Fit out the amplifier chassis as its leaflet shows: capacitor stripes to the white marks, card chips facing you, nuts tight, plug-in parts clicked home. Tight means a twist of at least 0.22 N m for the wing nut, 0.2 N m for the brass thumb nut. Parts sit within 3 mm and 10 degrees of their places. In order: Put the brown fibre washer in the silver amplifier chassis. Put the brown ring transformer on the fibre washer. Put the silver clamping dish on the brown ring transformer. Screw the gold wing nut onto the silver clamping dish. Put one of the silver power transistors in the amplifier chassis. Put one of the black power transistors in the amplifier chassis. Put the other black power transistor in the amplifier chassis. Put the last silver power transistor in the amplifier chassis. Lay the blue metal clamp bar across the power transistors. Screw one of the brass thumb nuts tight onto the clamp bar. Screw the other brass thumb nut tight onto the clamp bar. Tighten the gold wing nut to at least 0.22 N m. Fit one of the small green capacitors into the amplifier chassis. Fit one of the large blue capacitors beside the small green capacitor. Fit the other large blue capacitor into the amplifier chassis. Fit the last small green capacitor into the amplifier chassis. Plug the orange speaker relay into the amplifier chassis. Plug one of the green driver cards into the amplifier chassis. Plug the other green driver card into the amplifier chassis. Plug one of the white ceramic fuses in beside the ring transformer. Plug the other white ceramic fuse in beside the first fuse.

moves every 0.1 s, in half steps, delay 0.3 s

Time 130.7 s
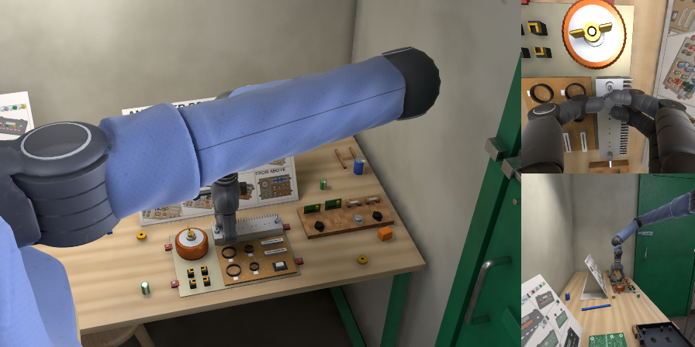C541 R476788529498600505482494598009t500482658i515512656m485515661e556645474

R557450505500498500500i500502501
R592460509500496500500t500500501i500502502
R616474512i500502502
R629486514499496498500
R634492515499496498500
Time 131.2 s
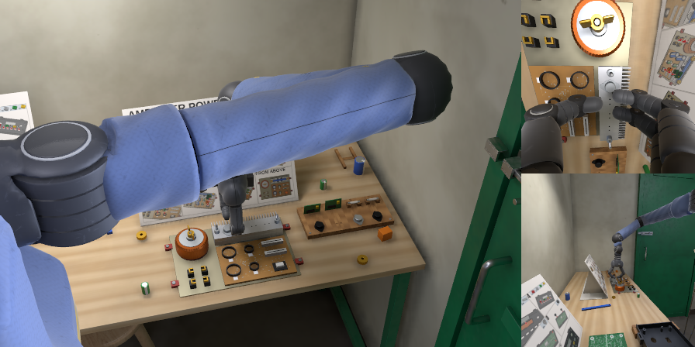C541 R485779530498600506480494598014t500481658i515516658m485518660e563643462

R632498516i500501500
R626506513500498500500
R609516511502496499500
R586526507
R550534504
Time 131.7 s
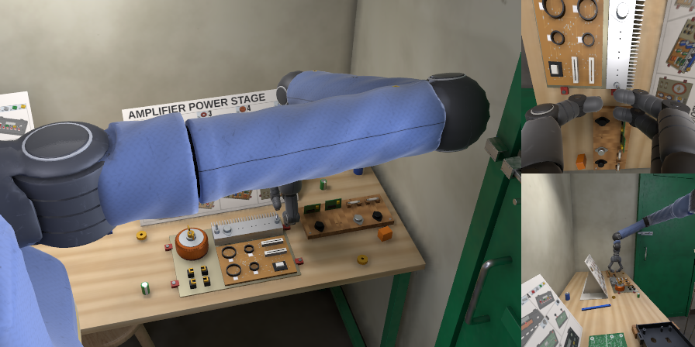C541 R518778535498600505477494597015t500480659i515518660m485519660e569641445

R519534501
R502520499
hold
hold
hold
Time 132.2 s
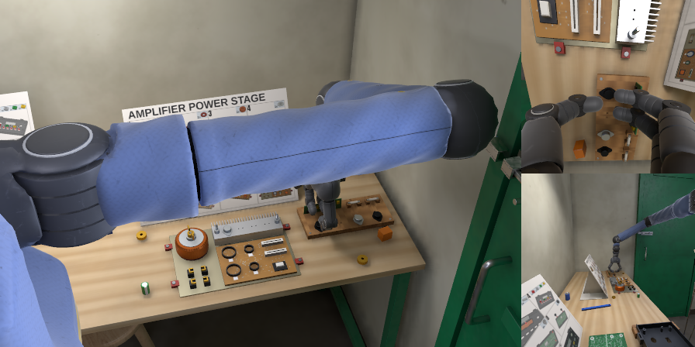C541 R534786537498600506476494597016t500480659i515518660m485519660e569642445

hold
hold
hold
R497496499
hold
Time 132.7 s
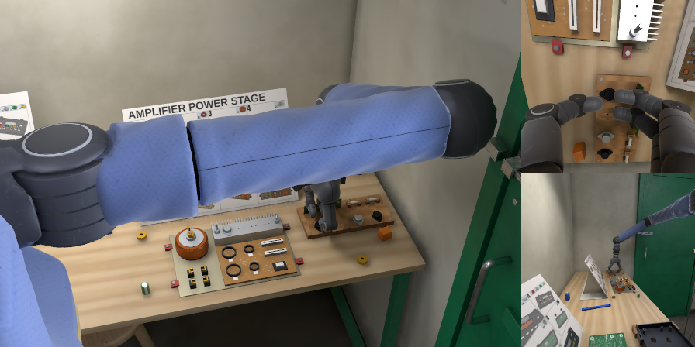C541 R534786537498600506476494597016t500480659i515518660m485519660e569642445

hold
hold
R499508498
R498520496
R498522496
R497518499
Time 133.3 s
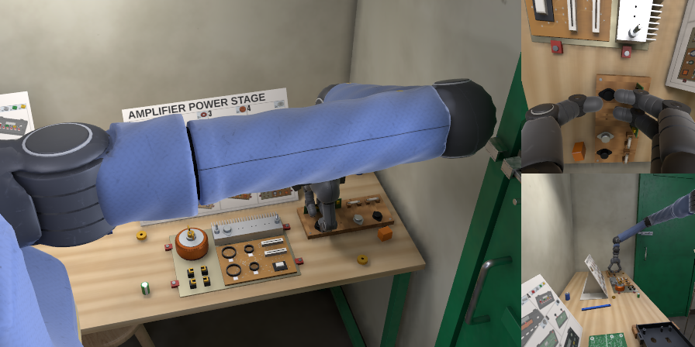C541 R534787537498600506476494597016t500480659i515518660m485519660e569642445

R499512498
R498510496
hold
hold
hold
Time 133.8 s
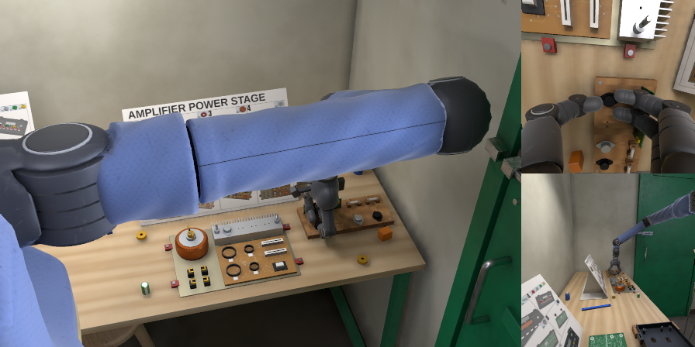C541 R534792537498600506476494597015t500480659i515518660m485518660e568642448

Rt500505500i500495500m500496501
R499498498500502500500
Rt500505500i500495500m500496500
Rt500499500i500495500m500499500
Rt500499500i500499500m500499499
Rt500501498i500499499m500497498
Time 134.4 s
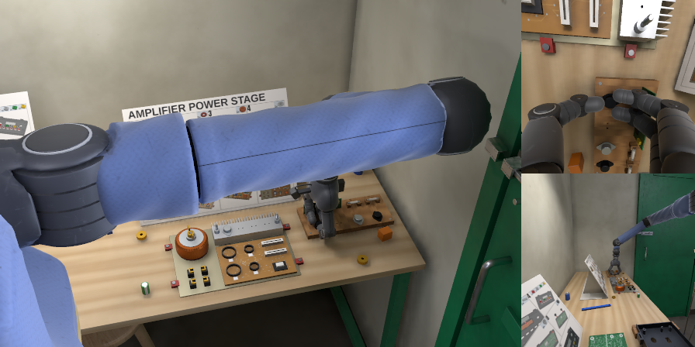C541 R534792537498600506477493597008t500484659i515514660m485515661e568642448

R499496498t500503498
R499488498i500499499m500497499
R498480496t500503499
R498472496t500503499i500498499m500496499
R493470495i500497499m500496498
R473466492t500504499m500495498
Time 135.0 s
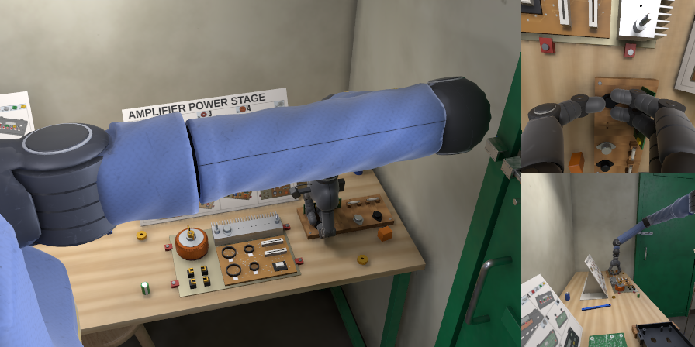C541 R534791537498600506477493597007t500484658i515513660m485515660e569642447

R448462488
R424452487
R409448488
R395464492t500504498
R384484493i500496498m500494497
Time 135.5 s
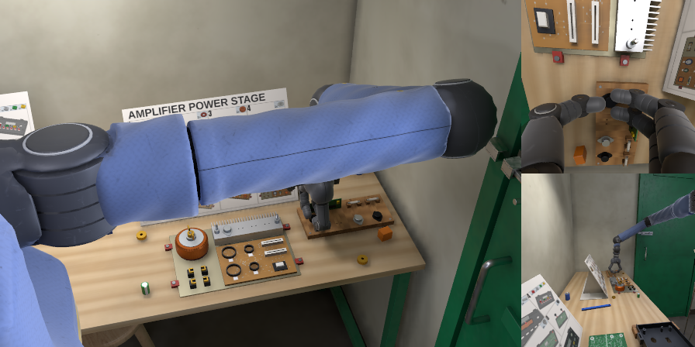C541 R525782535498600507477493597007t500485658i515513660m485515661e569641445

R382504492498498501500t500505497m500493496
R390512490
R406518490t500506497i500495497e472510566
R422518490
R449518494
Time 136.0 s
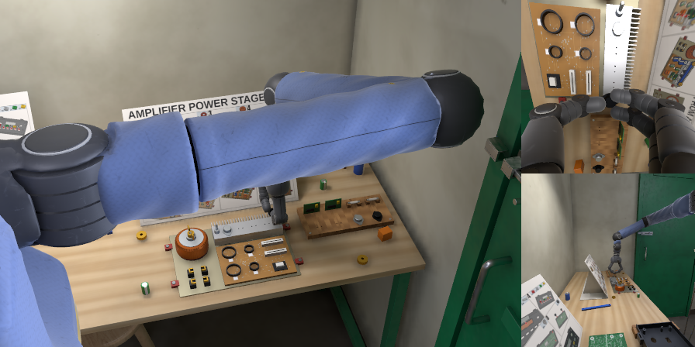C541 R499778533498600506476494597006t500485658i515513660m485515661e565644457

R471520493t500505498i500497499
R489510497t500504498m500494497
R495502496
hold
hold
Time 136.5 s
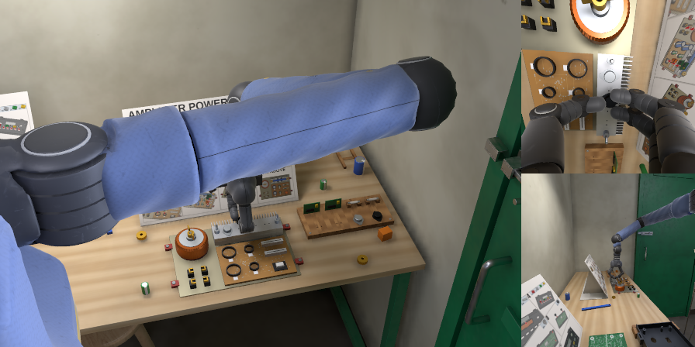C541 R484784532498600506476494597006t500485658i515512660m485515661e560645467

R499504498
R499510498502500499500
R499512498
R499508498
hold
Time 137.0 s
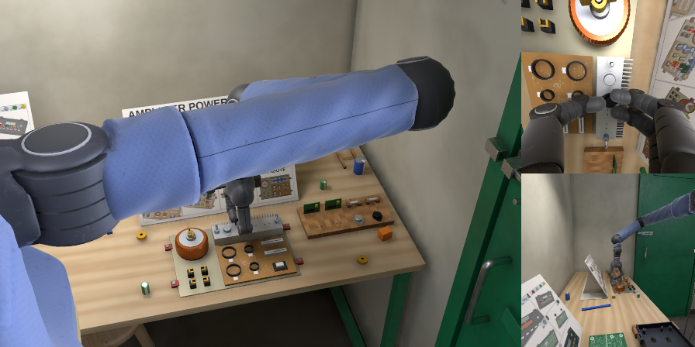C541 R484785532498600506476494597006t500485658i515512660m485515661e560646467

hold
hold
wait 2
R500498496
hold
R498496496
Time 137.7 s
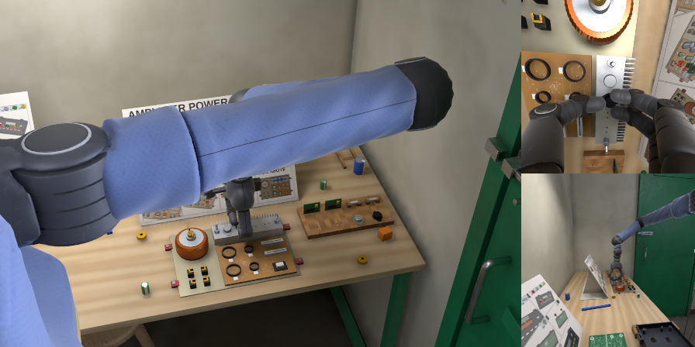C541 R484787532498600507476493597006t500485658i515512660m485515661e560646468

hold
hold
R499502498
R499506498
hold
R498500496
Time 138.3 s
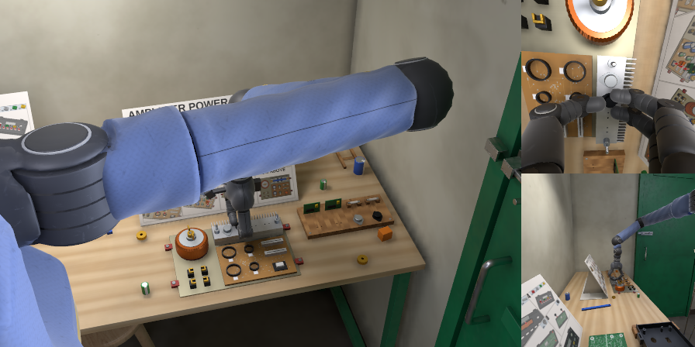C541 R484787532498600507476493597006t500485658i515512660m485515661e560646468

hold
hold
R499498498500502500500t500503499i500498499m500495497
R499498498500504500500t500501500i500499500m500498499
Rt500499500i500501500m500501500
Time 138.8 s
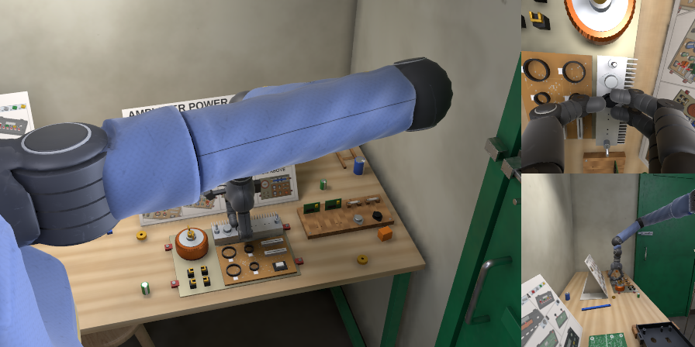C541 R484788532498600507476493597006t500485658i515512660m485515661e560646468

R499496498t500498500i500503500m500502500
R499482498500498500500t500496500i500504500m500504500
R504464498t500496500i500504500m500504500
R525450500500498500500i500504500m500502500
R553448505i500503500m500501499
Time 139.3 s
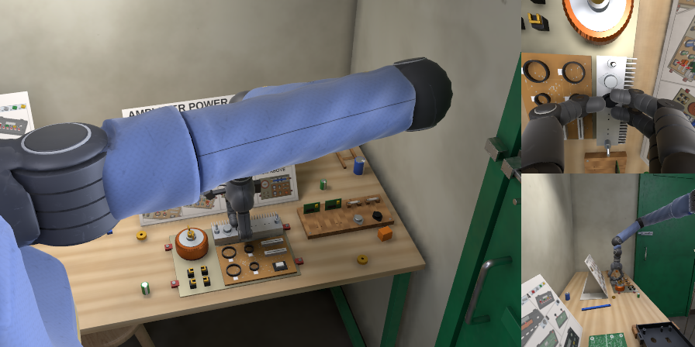C541 R484788532498600506478493597009t500483659i515513660m485516661e560646468

R587460514m500500499
R613478518
R629492518
R632496521
R632500521
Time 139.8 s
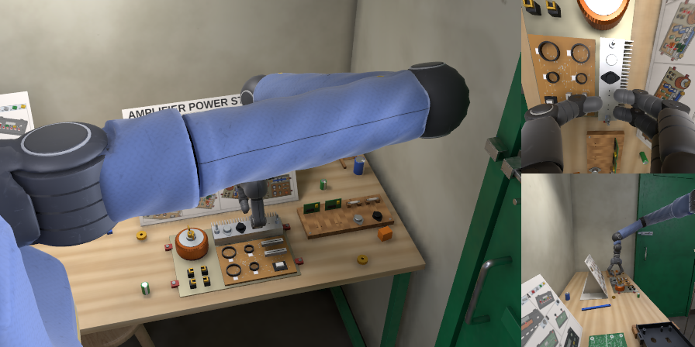C541 R498778534498600507476493597016t500480658i515518660m485519660e566642454

R631502519
R631506519
R630508520
R630510520501498497500
R627510519
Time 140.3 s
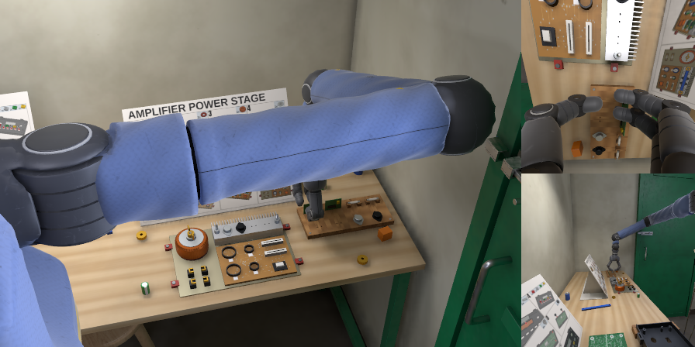C541 R533779540497600506476494597016t500480659i515518660m485519660e570640444

R612512516
R591512512
R561516507
R534518504
R512512500
